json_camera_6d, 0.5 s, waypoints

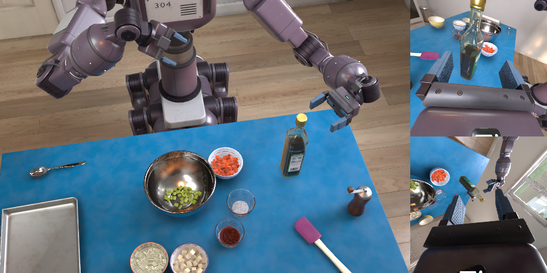R -87 -251 1426, 69 27 67, 43 -90 -8, 62. L 372 -67 1534, -86 48 -18, -51 -71 49, 94. Camera 1431, -2 -57 -82
{"right": {"position": [-0.087, -0.251, 1.426], "rotation": [-0.575, -0.344, 0.742, 0.433, -0.898, -0.082], "gripper": 0.062}, "left": {"position": [0.372, -0.067, 1.534], "rotation": [-0.106, -0.514, -0.851, -0.505, -0.709, 0.491], "gripper": 0.094}}

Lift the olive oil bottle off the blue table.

{"right": {"position": [-0.056, -0.245, 1.424], "rotation": [-0.438, -0.580, 0.686, 0.650, -0.732, -0.205], "gripper": 0.062}, "left": {"position": [0.361, 0.032, 1.556], "rotation": [-0.101, -0.555, -0.826, -0.234, -0.793, 0.562], "gripper": 0.094}}
